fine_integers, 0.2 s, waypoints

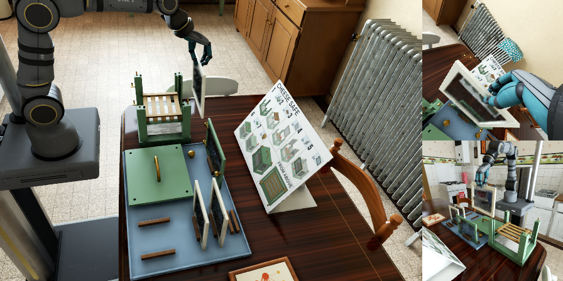R 523 90 392, -1 -6 -100, 100 0 -1, 4, tips 13 32 105, 18 49 105, 3 48 105. Base. Camera 311 -773 889, 23 69 -69, 97 -24 8
52293,8987,39155,21900,21969,-735,372,1265,3230,10472,1819,4883,10528,297,4842,10462,0,0,0

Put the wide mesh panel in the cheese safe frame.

51778,15291,39155,22005,22407,-11,0,1279,4140,10171,1735,4485,10347,331,4419,10266,67,78,0
